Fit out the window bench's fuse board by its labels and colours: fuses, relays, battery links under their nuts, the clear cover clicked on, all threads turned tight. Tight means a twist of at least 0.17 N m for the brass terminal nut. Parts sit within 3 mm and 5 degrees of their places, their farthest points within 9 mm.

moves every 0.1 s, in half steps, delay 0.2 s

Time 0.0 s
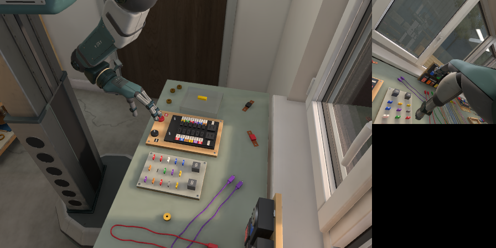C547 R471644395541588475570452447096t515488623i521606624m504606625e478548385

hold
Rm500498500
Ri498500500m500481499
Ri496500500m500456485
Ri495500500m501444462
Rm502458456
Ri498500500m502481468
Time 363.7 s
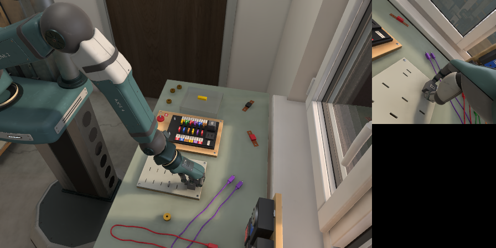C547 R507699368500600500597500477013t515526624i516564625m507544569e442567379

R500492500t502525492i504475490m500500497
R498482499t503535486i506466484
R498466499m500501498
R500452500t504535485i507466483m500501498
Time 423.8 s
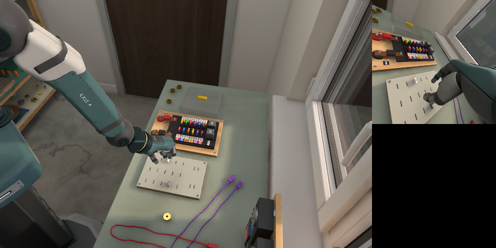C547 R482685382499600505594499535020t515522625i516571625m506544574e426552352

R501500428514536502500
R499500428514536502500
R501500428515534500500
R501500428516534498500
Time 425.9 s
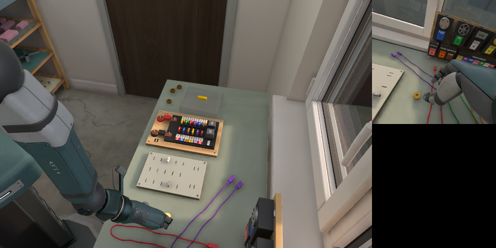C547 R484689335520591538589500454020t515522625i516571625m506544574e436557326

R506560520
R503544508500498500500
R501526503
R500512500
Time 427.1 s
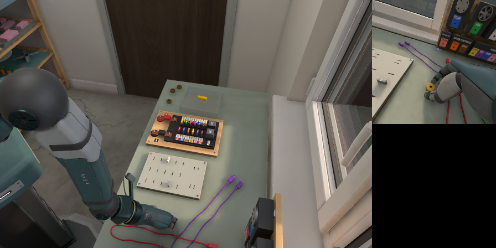C547 R486705341518591538591500458012t516528625i516566626m506544574e442571330

R500498500t500502499i500497499
R500492500t500505498i501494498m500500499
R500482500t500508497i501493497m500500497
R500462500t500505499i500496499
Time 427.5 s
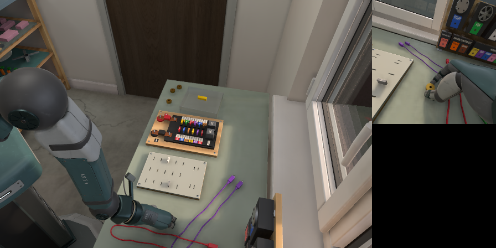C547 R486704341518591538591500458009t516529625i516563625m506544574e442570330

R499440502m500500497
R493424512500498500500m500500497
R484422526500494500500m500500497
R469446550500486500500i501495499m500500497
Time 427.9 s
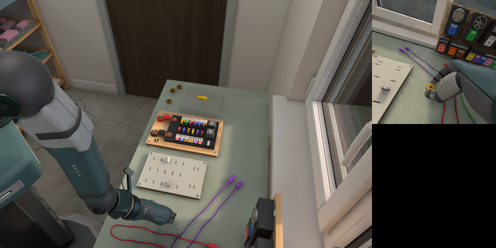C547 R486695341518591538591500458009t516530624i515563625m506544571e439563329

R455476572500480500500
R450496585500478500500i501496499
R450500585500478500500m500500499
R451500581502478501500t500506498i501495498
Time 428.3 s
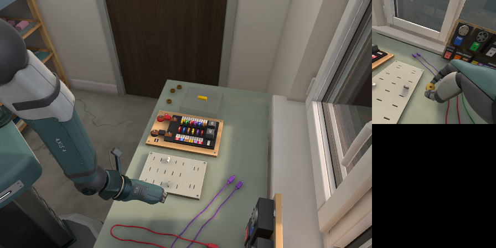C547 R478685353514591540595500468009t516530624i516563626m507544568e432552335

R454500574502480501500i501494498m500500498
R467500555502486501500i500495499
R480500535500490500500t500504499i500496499
R490500518
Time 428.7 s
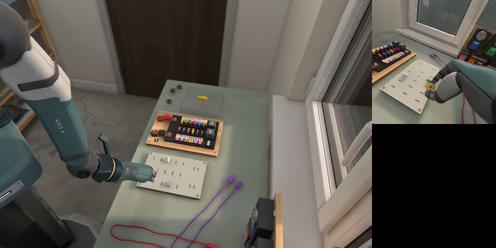C547 R468685369507591541599500483008t516530624i516563625m507544566e429551345

R494500508m500500501
R497500503502500501500
hold
R501500498
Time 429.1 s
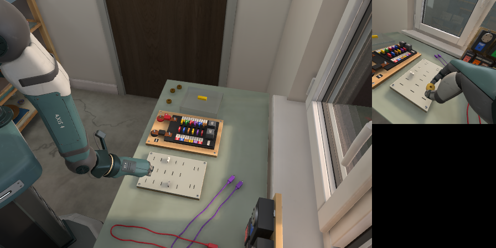C547 R466685372506591542599500486008t516530624i515563625m507544566e427551348

B500500495
B500500486
B500500475
R501498498500500500500 B500500465
B500500455
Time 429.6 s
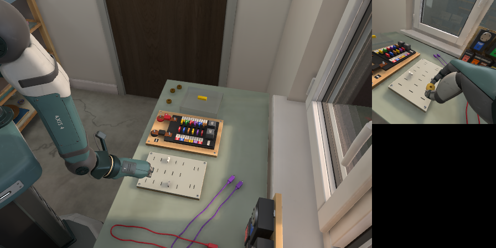C547 R467685370507591542599500484008t516530624i515563625m507544566e428551347

B500500446
B500500439
R499500497 B500500433
B500500427
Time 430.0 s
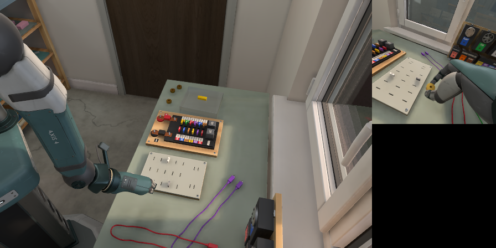C547 R471685355512591540596500471008t516530624i515563625m507544566e429551337

B500500423
B500500421
B500500419
B500500419
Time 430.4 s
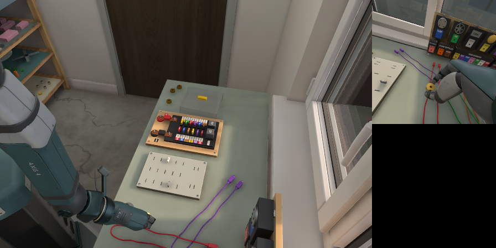C547 R472685329520591537588500452008t516530624i515563625m507544566e427551321

B500500420
B500500423
B500500427
B500500432
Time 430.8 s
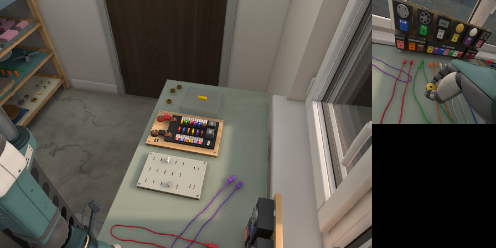C547 R468685301529591531573500432008t516530624i515563625m507544566e422551304

B500500439
R500500500 B500500447
B500500456
B500500465
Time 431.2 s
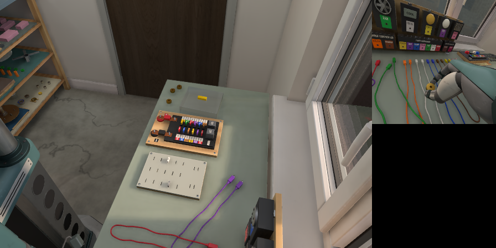C547 R458685278534591524558500419008t516530624i515563625m507544566e414551290

B500500474
B500500485
R501500503
B497500500
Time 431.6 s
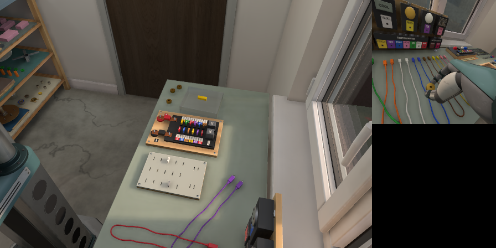C547 R452685267537591520549500413008t516530624i515563625m507544566e409551284

B492500501
B486500500
B482500500
B477500500
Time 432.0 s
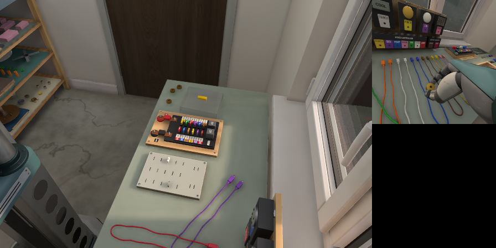C547 R451686268537591520548500412008t516530624i515563625m507544566e409551285

B472500500
B467500500
B463500500
B459500500
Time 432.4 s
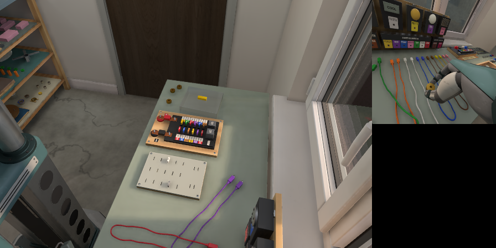C547 R453686277537591520548500412008t516530624i515563625m507544566e411551294

B454500499
B450500499
B447500499
B443500500
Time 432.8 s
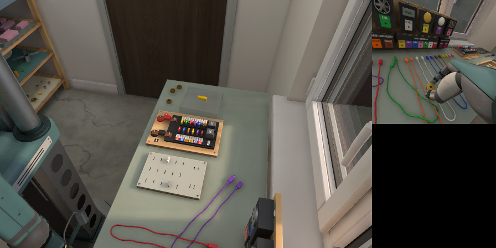C547 R456686294537591520548500412008t516530624i515563625m507544566e414551311

B440500500
B437500500
Rt499504499 B434500499
B431500499
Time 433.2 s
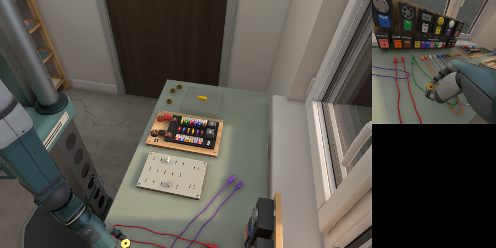C547 R461686318537591520548500412008t516530624i515563625m507544566e419551335

B430500499
B428500500
B427500500
B426500500
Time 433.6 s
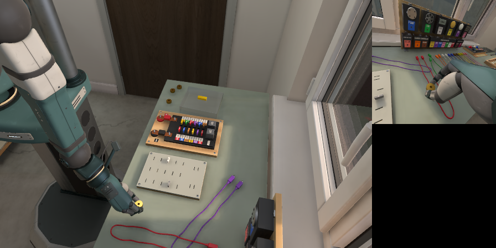C547 R466685346537591520548500412008t515530624i515563625m507544566e424551363

B424500499
B424500499
B424500499
B424500500
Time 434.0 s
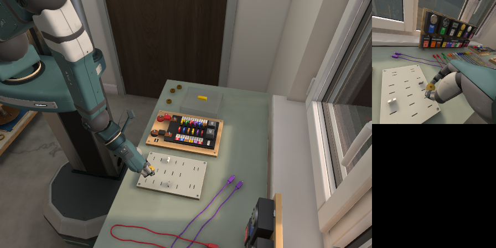C547 R473686377537591520547500412008t515530624i515563625m507544566e430551395

B425500500
B426500500
B428500499
B429500499
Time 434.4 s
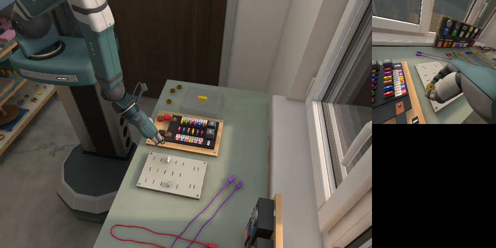C547 R479685410537591520547500412008t515530624i515563625m507544566e437551427

B431500499
B433500499
B435500500
B438500500
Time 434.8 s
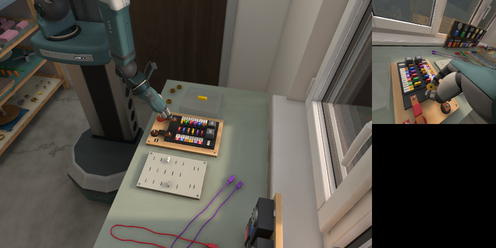C547 R486685443537591520547500412008t515530624i515563625m507544566e444551464

B441500500
B445500499
B449500499
B453500500
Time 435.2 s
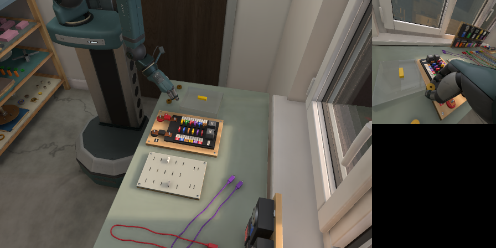C547 R490685466537591520547500412008t515530624i515563625m507544566e448551483

B456500500
B460500500
B465500500
B470500500
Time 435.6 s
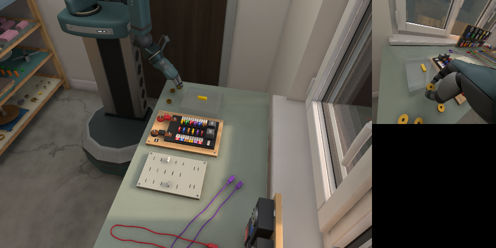C547 R494685486537591520547500412008t515530624i515563625m507544566e452551503

Rt501504500 B475500500
B480500500
B484500500
B489500500
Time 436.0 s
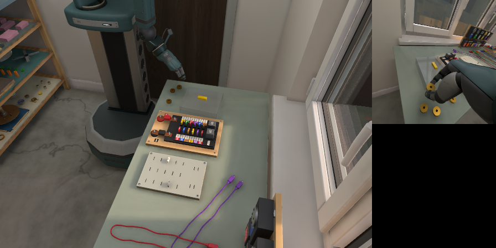C547 R497685499537591520547500412009t515530624i515563625m507544566e455551517

B494500500
hold
hold
hold
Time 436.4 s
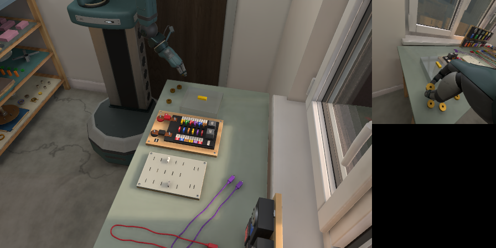C547 R498685504537591520547500412009t515530625i515563625m507544566e456551522

hold
R497500488500504500500
R493500471500506500500
R489500445500512500500
